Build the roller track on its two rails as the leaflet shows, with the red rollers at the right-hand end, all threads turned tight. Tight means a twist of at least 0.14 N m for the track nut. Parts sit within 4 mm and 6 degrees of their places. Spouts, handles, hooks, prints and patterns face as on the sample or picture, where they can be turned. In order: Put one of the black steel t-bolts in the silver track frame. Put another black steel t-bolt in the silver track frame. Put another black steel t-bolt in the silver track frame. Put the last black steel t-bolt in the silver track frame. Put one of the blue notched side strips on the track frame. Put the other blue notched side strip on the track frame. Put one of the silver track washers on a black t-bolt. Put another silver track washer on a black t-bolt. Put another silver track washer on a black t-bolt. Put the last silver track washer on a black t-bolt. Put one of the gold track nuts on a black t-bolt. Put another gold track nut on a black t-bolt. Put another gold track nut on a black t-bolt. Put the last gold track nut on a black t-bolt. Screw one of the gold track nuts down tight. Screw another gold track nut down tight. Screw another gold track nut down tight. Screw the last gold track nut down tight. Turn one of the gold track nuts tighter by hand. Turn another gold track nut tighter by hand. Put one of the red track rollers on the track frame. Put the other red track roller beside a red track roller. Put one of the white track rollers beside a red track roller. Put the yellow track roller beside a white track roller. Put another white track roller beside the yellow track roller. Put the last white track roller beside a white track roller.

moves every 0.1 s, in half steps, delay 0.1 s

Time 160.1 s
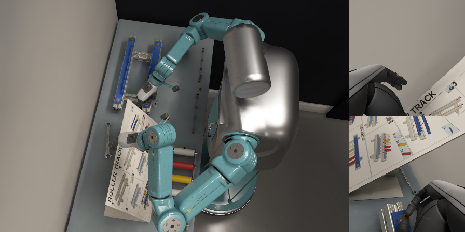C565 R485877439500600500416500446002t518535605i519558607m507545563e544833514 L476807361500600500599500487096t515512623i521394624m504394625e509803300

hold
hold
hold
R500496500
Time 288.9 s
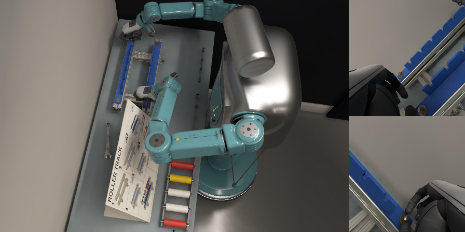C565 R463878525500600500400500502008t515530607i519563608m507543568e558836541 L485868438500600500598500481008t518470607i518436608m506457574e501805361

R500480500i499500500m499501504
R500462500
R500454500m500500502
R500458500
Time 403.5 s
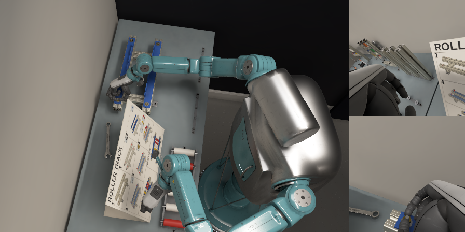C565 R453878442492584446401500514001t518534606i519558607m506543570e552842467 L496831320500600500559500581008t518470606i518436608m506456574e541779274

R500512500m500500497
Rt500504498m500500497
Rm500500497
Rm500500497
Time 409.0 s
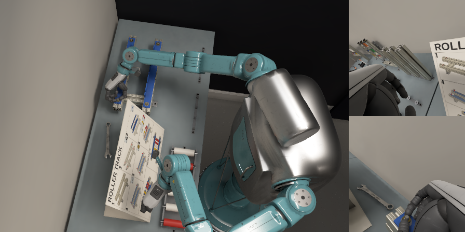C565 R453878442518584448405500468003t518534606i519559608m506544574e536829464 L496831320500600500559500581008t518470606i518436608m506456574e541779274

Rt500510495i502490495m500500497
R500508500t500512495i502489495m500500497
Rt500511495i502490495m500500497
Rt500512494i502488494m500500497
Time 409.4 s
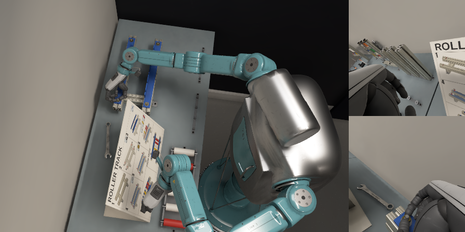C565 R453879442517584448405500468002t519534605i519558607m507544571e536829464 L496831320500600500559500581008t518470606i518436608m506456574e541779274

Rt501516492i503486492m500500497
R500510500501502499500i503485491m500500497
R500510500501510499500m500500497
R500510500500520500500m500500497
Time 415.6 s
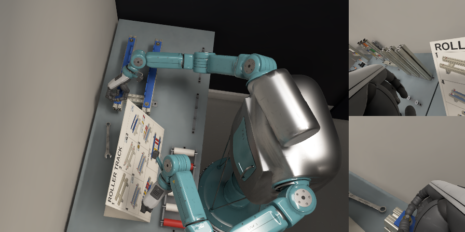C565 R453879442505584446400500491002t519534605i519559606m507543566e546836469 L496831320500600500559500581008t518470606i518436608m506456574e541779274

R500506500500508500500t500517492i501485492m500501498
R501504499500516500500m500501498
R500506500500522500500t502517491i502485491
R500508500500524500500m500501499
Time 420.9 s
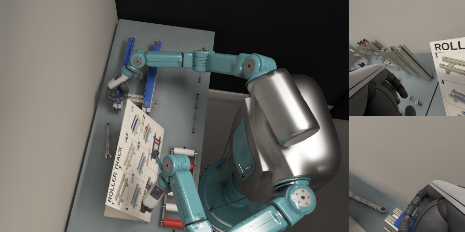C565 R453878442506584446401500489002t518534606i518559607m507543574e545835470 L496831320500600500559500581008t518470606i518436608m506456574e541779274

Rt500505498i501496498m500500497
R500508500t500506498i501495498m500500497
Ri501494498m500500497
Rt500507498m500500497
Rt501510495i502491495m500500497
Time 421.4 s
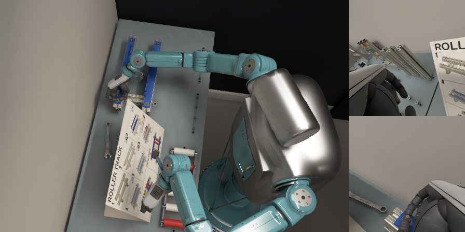C565 R453879442506584446401500489002t518534605i519558607m507543569e545835470 L496831320500600500559500581008t518470606i518436608m506456574e541779274

Rt501516491i503485491m500500497
R501508499500502500500m500500497
R501508499500512500500t501517491m500500497
R501508499501520499500m500501498
R501508499501522499500
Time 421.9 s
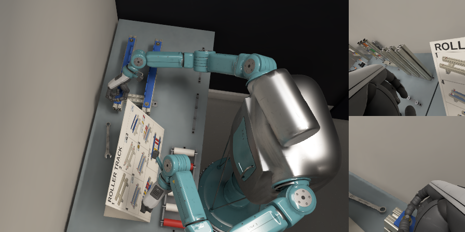C565 R453879442503584445400499493001t518534605i519558607m507544565e546835470 L496831320500600500559500581008t518470606i518436608m506456574e541779274

R501508499500524500500
R500510500499524499500
R500510500499524499500e520510508
R501510501500524500500
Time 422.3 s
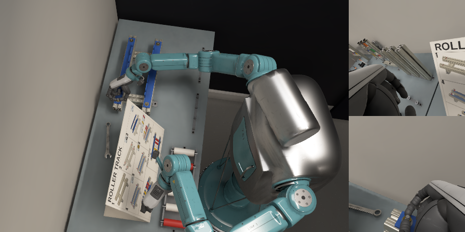C565 R453878442494584446400500509002t517535605i519558608m507544564e551838472 L496831320500600500559500581008t518470606i518436608m506456574e541779274

R501510501500524500500
R501510501500524497500
R501510501500524497500
R501510501500526500500
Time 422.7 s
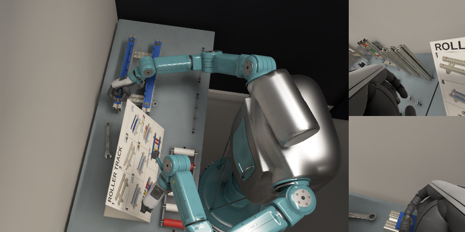C565 R452878442486584447403499524002t517535605i519559608m507545564e555840473 L496831320500600500559500581008t518470606i518436608m506456574e541779274

R501510501500526500500
R501510501499526499500
R501510501499524499500t504516492i503484489m500500499
R501510501501524499500
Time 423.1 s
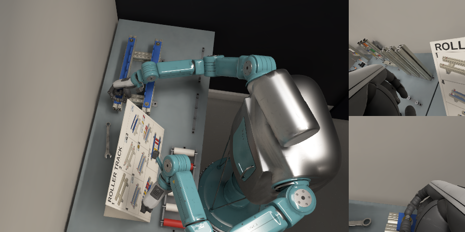C565 R452878442476584451410499543002t516535605i519559608m507545564e557844469 L496831320500600500559500581008t518470606i518436608m506456574e541779274

R501510501501526499500
R501510501499526499500
R501510501499524499500
R501510501499524499500
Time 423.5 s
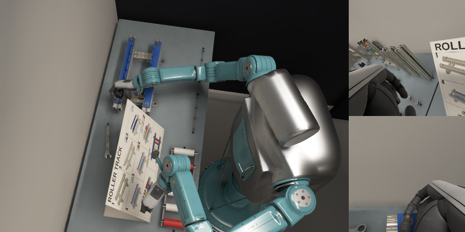C565 R452878442468584456418499558002t516535605i519559608m507545563e559848464 L496831320500600500559500581008t518470606i518436608m506456574e541779274

R501510501500522497500
R501510501501514499500
hold
hold
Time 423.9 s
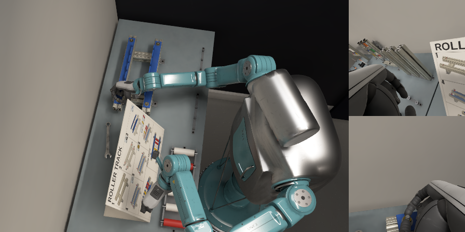C565 R452878442462584460427499568002t516535605i519559608m507545563e559850459 L496831320500600500559500581008t518470606i518436608m506456574e541779274

R501504501499498499500t504515493i503485490
R501500501499496499500t502507497i501493496
R501498501500494497500t500499500i501500500
R501500501501494499500i501501500
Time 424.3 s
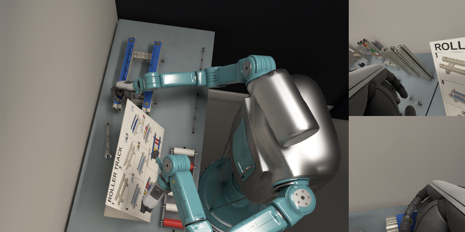C565 R452878442463584460426500567002t516535605i518559608m507545563e559850460 L496831320500600500559500581008t518470606i518436608m506456574e541779274

R500500500500490500500t500497501i500502500
R500500500500486500500i499503500
R500500500499490501500t499497500i499503500
Rt500499499i500503500m500500501
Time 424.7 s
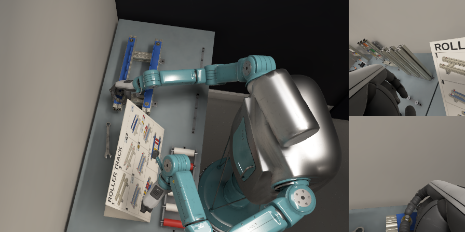C565 R452878442467584457421500561005t517533606i519561608m507545563e559849462 L496831320500600500559500581008t518470606i518436608m506456574e541779274

R500500500t501499500i500502500m500499505
Rm500499506
R500496500i499500500m500500506
R500476500m499500506
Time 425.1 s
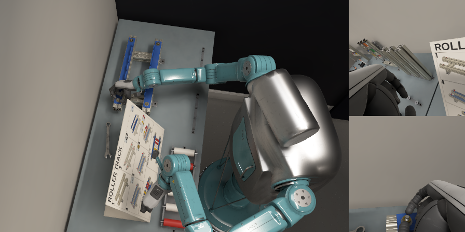C565 R452878442467584456420500560007t517531606i518564608m507544567e559849463 L496831320500600500559500581008t518470606i518436608m506456574e541779274

R503456500501498499500m499500505
R518450498508486494500
R534456496517472488500m500500502
R546472494524462486500
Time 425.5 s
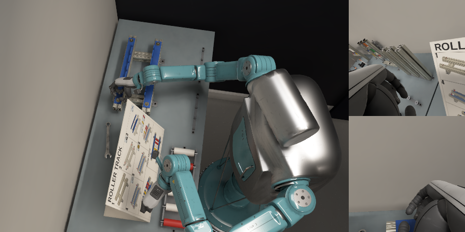C565 R453872442468584457419500559007t517531606i518563608m506544573e558847466 L496831320500600500559500581008t518470606i518436608m506456574e541779274

R553490492526456486500
R558500491528454488500
R558502491529454489500
R558504491529456492500
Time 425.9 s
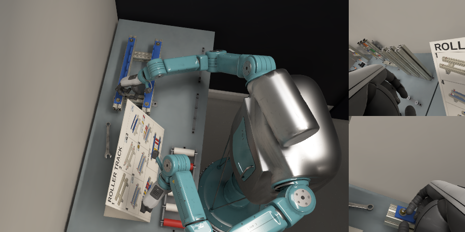C565 R464868441487593467406499533007t517531606i518564608m506543574e560841476 L496831320500600500559500581008t518470606i518436608m506456574e541779274

R558506491530456495500e519468542
R561508491530456497500
R558512491528458499500
R541524491520468499500
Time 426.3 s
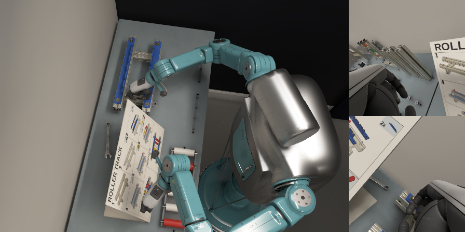C565 R479869440500599490400499497007t517531606i518564608m506543574e564834485 L496831320500600500559500581008t518470606i518436608m506456574e541779274

R523532496511482500500
R508522500504494501500
R503508500
R499500499500500500500
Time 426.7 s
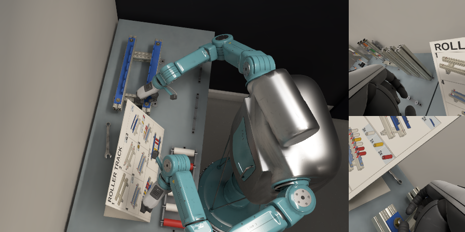C565 R485874439500600500402500481007t517531606i518564608m506543574e567833487 L496831320500600500559500581008t518470606i518436608m506456574e541779274

hold
R500500500
hold
R500504500
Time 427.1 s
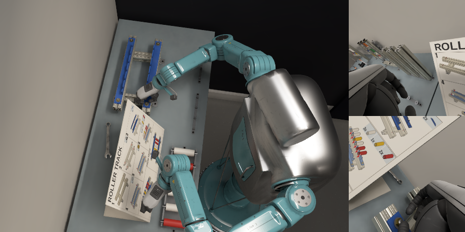C565 R485874439500600500402500481007t517531606i518564608m506543574e567833487 L496831320500600500559500581008t518470606i518436608m506456574e541779274

R500510500500498500500
R500514500
R500514500
R500514500500498500500
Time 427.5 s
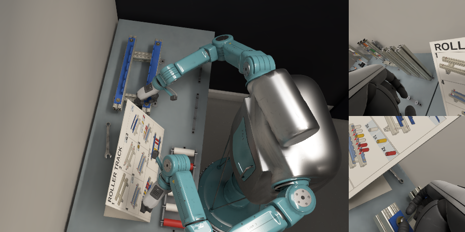C565 R485876439500600500402500480007t517531606i518564608m506543574e567833487 L496831320500600500559500581008t518470606i518436608m506456574e541779274

R500512500
R500508500
hold
hold
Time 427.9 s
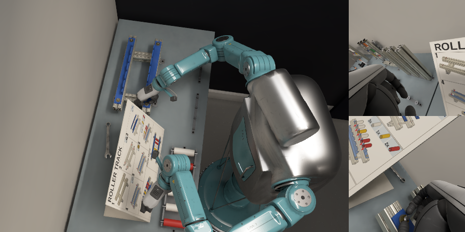C565 R485878439500600500402500479007t517531606i518564608m506543574e568834487 L496831320500600500559500581008t518470606i518436608m506456574e541779274

hold
Rt500505501i501494500
hold
R500500500499498501500t500504500
R500502500t500499499i500499499
R500506500t501503497i501496497m500500498
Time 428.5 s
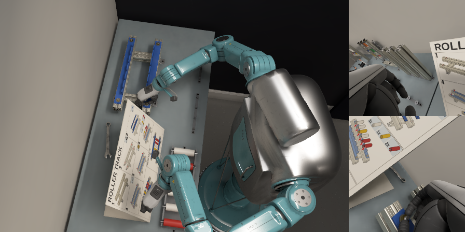C565 R485878439500600500402500479002t517534607i518559609m506544574e568834487 L496831320500600500559500581008t518470606i518436608m506456574e541779274

R500510500t501507496i501492495m500500497
R500510500t501508496m500500497
Rt501509496i501491496m500500497
Ri501492497m500500497
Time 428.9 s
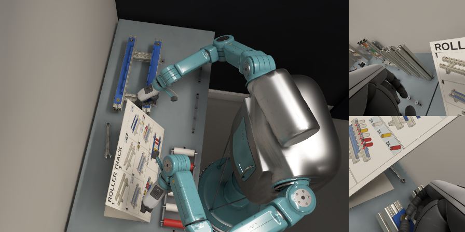C565 R485879439499600500402499478002t518534605i518558607m506544571e568834487 L496831320500600500559500581008t518470606i518436608m506456574e541779274

Rt501508497m500500497
Rt501510496i502491496m500500497
Rt502516492i503486492m500500497
R501508501500502497500t502517491i503485491m500500497
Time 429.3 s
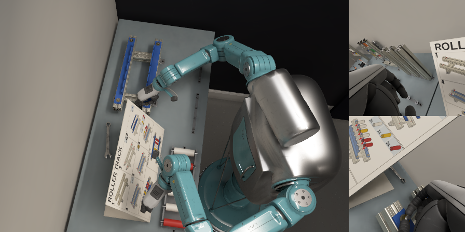C565 R485879439499600500402499478002t518534606i518558607m506544568e568834487 L496831320500600500559500581008t518470606i518436608m506456574e541779274

R501508501500510497500i503484491m500500497
R501508501501518499500
R501508501501522499500
R501508501500522500500m500501499
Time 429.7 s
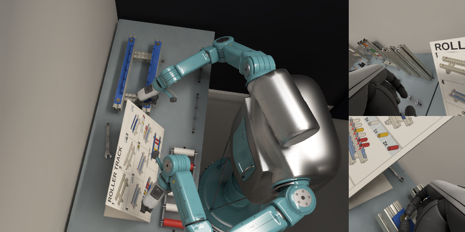C565 R485879439500600500401499485002t517534606i519558607m506544564e568835486 L496831320500600500559500581008t518470606i518436608m506456574e541779274

R501508501500522500500
R501508501501524499500
R501508501500524497500
R501508501499524499500
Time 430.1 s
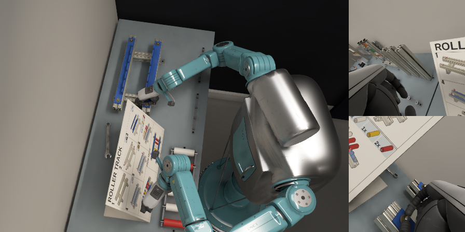C565 R485879439499600500400499501002t516534606i519558607m506545563e569839482 L496831320500600500559500581008t518470606i518436608m506456574e541779274

R501508501500524500500
R503508503501522499500
R503508503500522497500
R501508501500524497500
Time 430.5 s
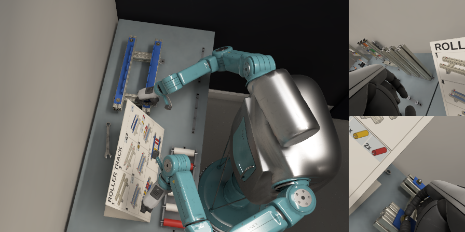C565 R485879439499600500401499517002t516534606i519558607m506545563e568842478 L496831320500600500559500581008t518470606i518436608m506456574e541779274

R501508501501524499500t505517490
R503508503501524499500
R503508503500524500500
R501508501500522500500
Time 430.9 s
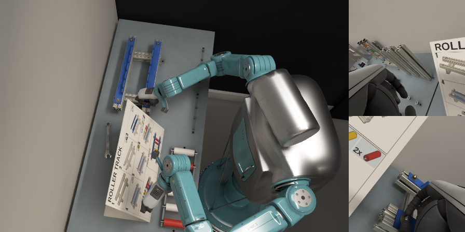C565 R485879439499600500405499533002t516534606i519558607m506545563e567845474 L496831320500600500559500581008t518470606i518436608m506456574e541779274

R503508500500514497500
hold
hold
hold
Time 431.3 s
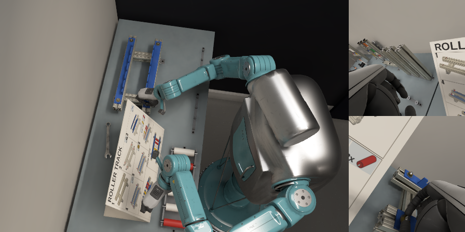C565 R485879439499600500409500542002t516534606i519558607m506545563e566847471 L496831320500600500559500581008t518470606i518436608m506456574e541779274

R501502501501500499500t502509496i501492496
R501498501501496499500t500499500i500499500
R501498501500494500500i500501500
R501498501500494500500t500498500i500502499
R501498501500490500500t500497501i500503500
